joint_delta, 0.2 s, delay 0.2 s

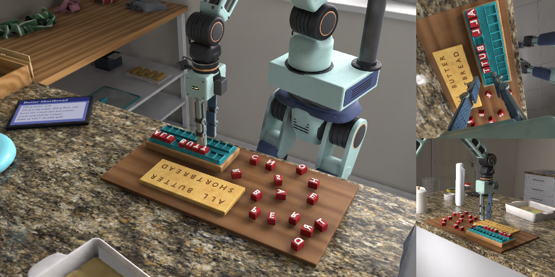R joints 6 25 9 106 -6 48 82, 499 10 108, 1 -1 -100, -97 -24 0, 34. Torso joints 417. Base. Camera 1244 753 785, -59 -59 -55, -70 72 -2

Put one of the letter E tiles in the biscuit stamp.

R419545543423469541567500 B500500500
